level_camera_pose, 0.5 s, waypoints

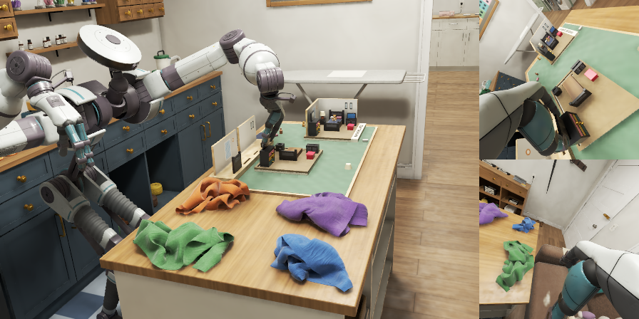R -454 371 1137, 1 100 0, 68 -1 -73, 119, tips 21 -14 152, 30 130 154, 6 130 155. L 71 539 1708, -34 94 -7, -37 -20 -91, 27, tips 21 -25 153, 22 -90 154, 9 -56 78. Base. Camera 670, -2 34 94, 100 7 0
R386593534501600500568499427119t500500500i500500500m500500500 L518635677466594493463480409027t500500500i500500500m500500500 B500500500

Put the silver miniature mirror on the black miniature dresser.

L514634679495599484463483408012t501486498i502514497
